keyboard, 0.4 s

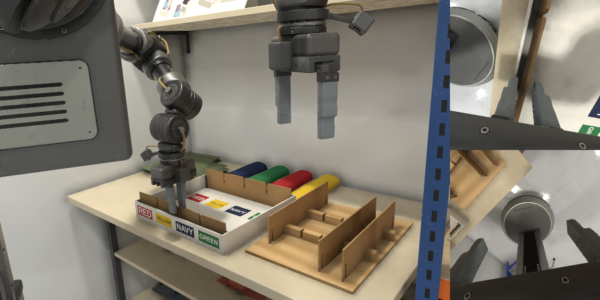R 107 108 542, 0 100 0, 31 0 -95, 110. L -146 387 915, 1 100 1, 69 -1 73, 21. Base. Camera 1259, -1 26 97, 100 6 0

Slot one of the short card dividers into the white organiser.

L> d33 r49 s1 e10 z6
